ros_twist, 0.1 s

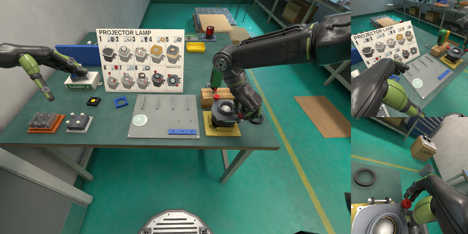R 463 -254 121, -1 -1 -100, -56 -83 1, 22, tips 16 29 124, 24 66 126, 6 66 125, -10 43 56, -22 42 51. L 440 293 287, -21 -54 -82, -93 36 1, 96, tips 15 12 123, 21 -106 124, 4 -106 125, -13 -107 122, -28 -104 102. Base. Head -1 51. Camera 99 0 554, 63 -1 -78, -2 -100 0

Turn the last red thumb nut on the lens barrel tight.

right_twist: {linear: {x: 0.000, y: 0.000, z: 0.000}, angular: {x: 0.00, y: 0.00, z: 1.59}}
right_gripper: {position: 0.029}
right_thumb: {thumb_x: 0.000, thumb_y: 0.000, thumb_z: 0.000}
right_index: {index_x: 0.000, index_y: 0.000, index_z: 0.000}
right_middle: {middle_x: 0.000, middle_y: 0.000, middle_z: 0.000}
right_ring: {ring_x: 0.000, ring_y: 0.000, ring_z: 0.000}
right_little: {little_x: 0.000, little_y: 0.000, little_z: 0.000}
left_twist: {linear: {x: 0.000, y: 0.005, z: -0.001}, angular: {x: 0.00, y: 0.00, z: 0.00}}
left_gripper: {position: 0.096}
left_thumb: {thumb_x: 0.000, thumb_y: 0.000, thumb_z: 0.000}
left_index: {index_x: 0.000, index_y: 0.000, index_z: 0.000}
left_middle: {middle_x: 0.000, middle_y: 0.000, middle_z: 0.000}
left_ring: {ring_x: 0.000, ring_y: 0.000, ring_z: 0.000}
left_little: {little_x: 0.000, little_y: 0.000, little_z: 0.000}
cmd_vel: {linear: {x: 0.000, y: 0.000}, angular: {z: 0.00}}
head: {pan: 0.00, tilt: 0.00}
